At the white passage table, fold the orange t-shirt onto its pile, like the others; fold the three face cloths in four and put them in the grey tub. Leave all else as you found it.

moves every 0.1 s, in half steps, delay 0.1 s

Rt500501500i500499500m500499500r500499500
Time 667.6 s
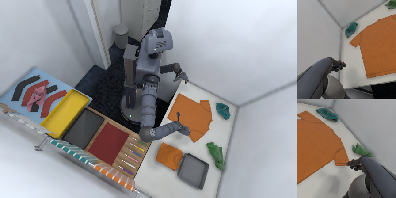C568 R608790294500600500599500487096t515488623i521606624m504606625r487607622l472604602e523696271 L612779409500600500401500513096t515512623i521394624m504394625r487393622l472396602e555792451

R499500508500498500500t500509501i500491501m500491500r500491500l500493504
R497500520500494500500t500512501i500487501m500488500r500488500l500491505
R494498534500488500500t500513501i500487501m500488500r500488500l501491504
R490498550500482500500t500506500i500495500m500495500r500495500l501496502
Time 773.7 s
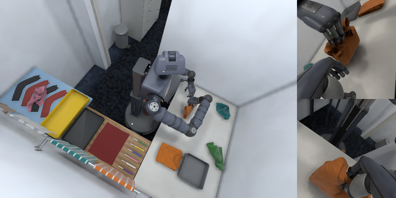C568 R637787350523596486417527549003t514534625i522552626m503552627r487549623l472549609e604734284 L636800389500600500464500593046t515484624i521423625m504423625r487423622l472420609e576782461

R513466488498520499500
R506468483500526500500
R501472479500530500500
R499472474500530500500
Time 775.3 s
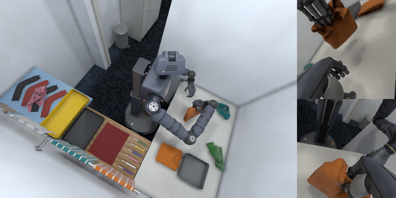C568 R637772338515596477448527581002t513534625i522552626m503552627r487549623l472549609e598727270 L636800389500600500464500593046t515484624i521423625m504423625r487423622l472420609e576782461

hold
hold
hold
hold
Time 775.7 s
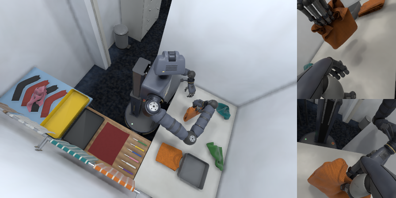C568 R637772338515596477448527581002t513534625i522552626m503552627r487549623l472549609e598727270 L636800389500600500464500593046t515484624i521423625m504423625r487423622l472420609e576782461

hold
hold
hold
hold
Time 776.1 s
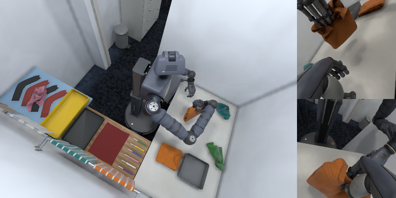C568 R637772338515596477448527581002t513534625i522552626m503552627r487549623l472549609e598727270 L636800389500600500464500593046t515484624i521423625m504423625r487423622l472420609e576782461

hold
Re500510504
Re497536509
Re494554515
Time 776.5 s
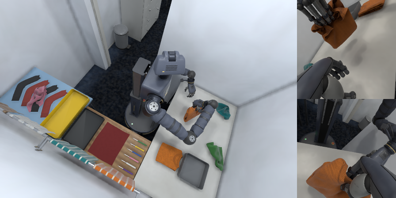C568 R637772338515596477448527581002t513534625i522552626m503552627r487549623l472549609e598728270 L636800389500600500464500593046t515484624i521423625m504423625r487423622l472420609e576782461

Re495554519
Re495552524
Re496540522
hold
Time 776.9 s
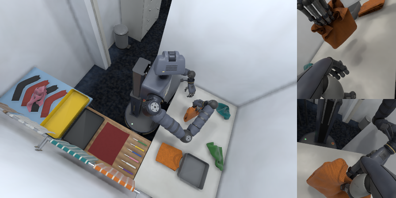C568 R637772338515596477448527581002t513534625i522552626m503552627r487549623l472549609e597739274 L636800389500600500464500593046t515484624i521423625m504423625r487423622l472420609e576782461

hold
hold
hold
hold
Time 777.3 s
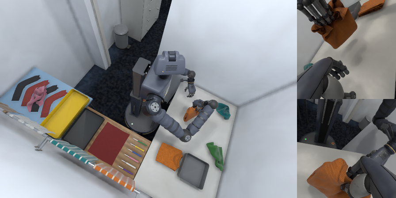C568 R637772338515596477448527581002t513534625i522552626m503552627r487549623l472549609e597741276 L636800389500600500464500593046t515484624i521423625m504423625r487423622l472420609e576782461

hold
B500500498
B500500491
B500500477
R499500497 B500500461
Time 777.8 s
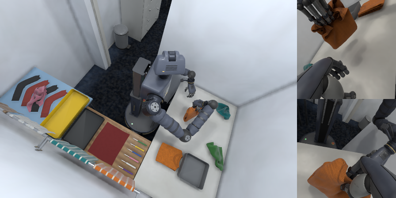C568 R637772337515596477448527581002t513534625i522552626m503552627r487549623l472549609e596741275 L636800388500600500465500594046t515484624i521423625m504423625r487423622l472420609e577782461

B500500448
L500500496 B500500439
B500500433
R498498499t509548472 B500500431
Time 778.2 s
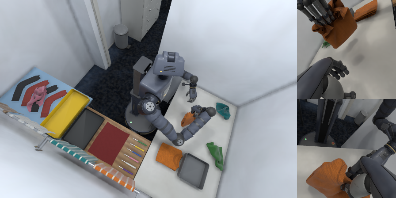C568 R630772322511596475461527588002t513534625i522552626m503552627r487549623l472549609e580741267 L637800373500600500480500598046t515484624i521423625m504423625r487423622l472420609e589782454

B500500431
B500500435
R500500500 B500500443
B500500454
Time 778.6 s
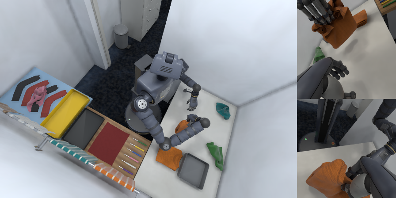C568 R617772304506596473480527594002t512535624i522551626m503552627r487549623l472549609e557741260 L635800352500600500501500600046t515484624i521423625m504423625r487423622l472420609e605782441

R501500503 B500500467
B500500482
L501500503
R503498503 L500500504
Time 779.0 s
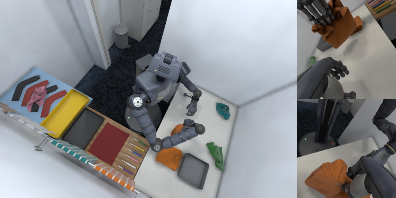C568 R609772295503596473491527596002t512535624i522551626m503552627r487549623l472549609e545742259 L632800341500600500511500599046t515484624i521423625m504423625r487423622l472420609e612782433

hold
R500500500
hold
hold
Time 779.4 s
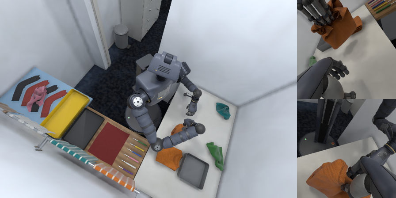C568 R610772296503596473490527596002t512535624i522551626m503552627r487549623l472549609e545741259 L632800342500600500511500599046t515484624i521423625m504423625r487423622l472420609e612782434

hold
hold
hold
hold
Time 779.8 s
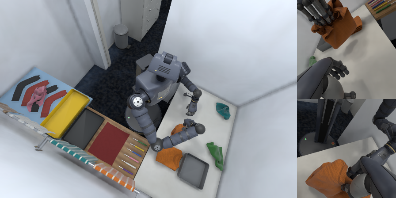C568 R610772296503596473490527596002t512535624i522551626m503552627r487549623l472549609e545741259 L632800342500600500511500599046t515484624i521423625m504423625r487423622l472420609e612782434

hold
hold
hold
hold
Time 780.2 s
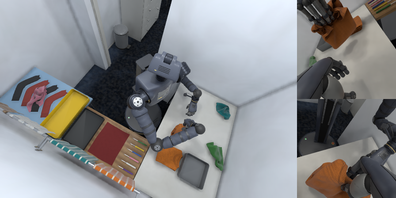C568 R610772296503596473490527596002t512535624i522551626m503552627r487549623l472549609e545741259 L632800342500600500511500599046t515484624i521423625m504423625r487423622l472420609e612782434

R495498496500506500500
R489498490500512500500e482488485
R482498480500516500500e471480474
R476496474500522500500e462488475
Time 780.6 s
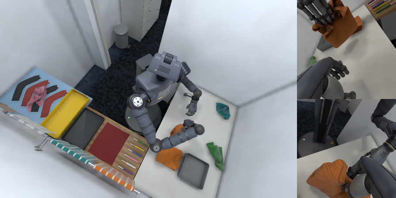C568 R608772294501596473496527596002t512535624i522551626m503552627r487549623l472549609e543741258 L632800342500600500511500599046t515484624i521423625m504423625r487423622l472420609e611782434

R472496471503530499500e454502479
R471496470503532499500e450504479
R468498467500532500500
R468496467500534500500
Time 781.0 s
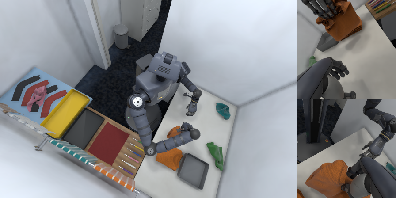C568 R602771287496596474517526595002t512535624i522551626m503553628r487549623l472549609e534740253 L632800342500600500511500599046t515484624i521423625m504423625r487423622l472420609e611782434

R469496467500534500500
R469498469502534501500
R469498469503534499500
R471496470501534498500
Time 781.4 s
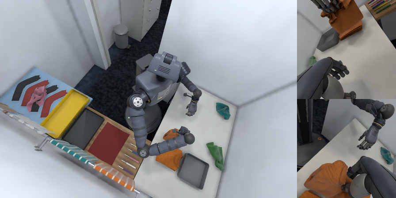C568 R595771280489597477542525587002t511535624i522551626m503553628r487549623l472549609e522740249 L632800342500600500511500599046t515484624i521423625m504423625r487423622l472420609e612782434

R471498470500532500500
R471498470500532500500
R472498473500534500500
R471498474502534501500e455508500
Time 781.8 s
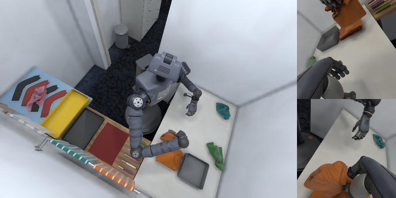C568 R588770274484597481563525574002t510535624i522551626m503553628r487549623l472549609e511740247 L632800342500600500511500599046t515484624i521423625m504423625r487423622l472420609e612782434

R475500476501532498500
R478500479501532498500m503481489
R477500481501534498500
R477500481499534497500
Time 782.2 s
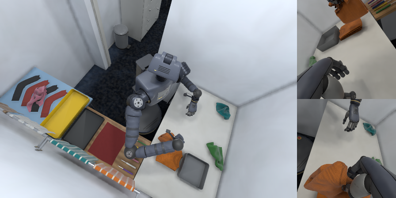C568 R582770269481597486580523556002t510535624i522550626m503553628r487549623l472549609e501741247 L632800342500600500511500599046t515484624i521423625m504423625r487423622l472420609e612782434

R479500482499534497500
R480498480501534498500
R480498480501532498500
R479500482501532498500t512547473
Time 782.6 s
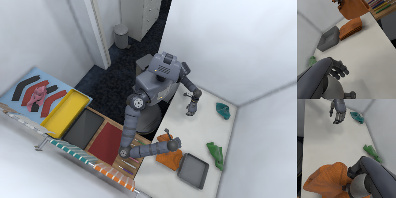C568 R578770265480598492592522533001t509535624i522550626m503553628r487550623l472549609e492741248 L632800342500600500511500599046t515484624i521423625m504423625r487423622l472420609e612782434

R477500481500534500500
R478500483501534498500
R479500482499534497500i496473485r502491495
R479498482501532498500
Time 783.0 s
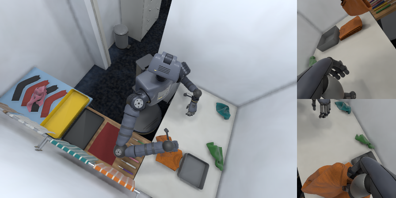C568 R573770261480598497598520509001t508536624i522550626m503553628r486550623l472549609e484740249 L632800342500600500511500599046t515484624i521423625m504423625r487423622l472420609e612782434

R478498483501532498500
R478500483499534497500r502494497
R480500484501534498500
R480500484501532498500
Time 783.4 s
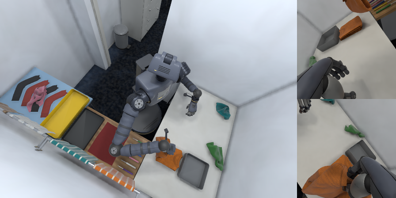C568 R568770257482598502597518484001t508536624i521550626m503553628r487547621l472549609e477738251 L632800342500600500511500599046t515484624i521423625m504423625r487423622l472420609e612782434

R480500484500530500500
R483500489500526500500
R488498491500520500500
R494498493500514500500
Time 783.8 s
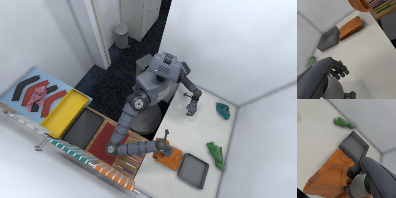C568 R564770254483598506591518464001t508536624i521550625m502553628r487547621l472549609e472736253 L632800342500600500511500599046t515484624i521423625m504423625r487423622l472420609e612782434

R497500497
hold
hold
hold
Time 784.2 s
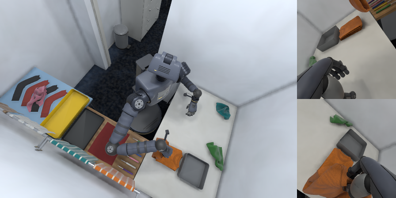C568 R564770253484598507590518460001t508536624i521550625m502553628r487547621l472549609e471736253 L632800342500600500511500599046t515484624i521423625m504423625r487423622l472420609e612782434

hold
hold
hold
hold
